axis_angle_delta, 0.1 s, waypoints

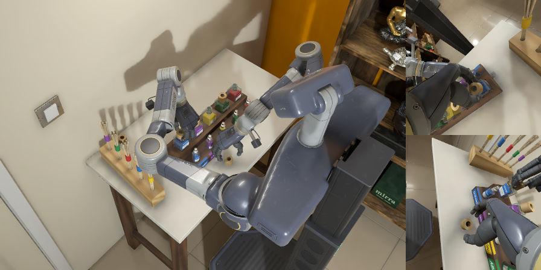R 320 -76 49, -9 -10 -99, 64 75 -13, 56, tips 15 11 124, 23 82 125, 6 82 126, -10 41 66, -22 39 59. L 482 11 137, 22 -3 -98, 97 -11 22, 28, tips 15 -25 125, 24 -68 125, 7 -68 125, -10 -43 56, -22 -42 51. Base. Camera -169 692 1382, 38 -47 -80, -77 -64 1

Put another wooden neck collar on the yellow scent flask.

right position: 0.0 0.0 0.0; gripper: 5.5; thumb: 0.0 0.0 0.0; index: 0.0 0.0 0.0; ring: 0.0 0.0 0.0; little: 0.0 0.0 -0.1
left position: 0.1 0.0 -0.1; rotation: 0.21 -0.24 0.95 1.0; gripper: 3.1; thumb: 0.0 0.2 0.0; index: 0.0 -0.3 0.0; middle: 0.0 -0.3 0.0; ring: 0.0 0.1 0.0; little: 0.0 0.0 0.0
base: 0.0 0.0 0.0
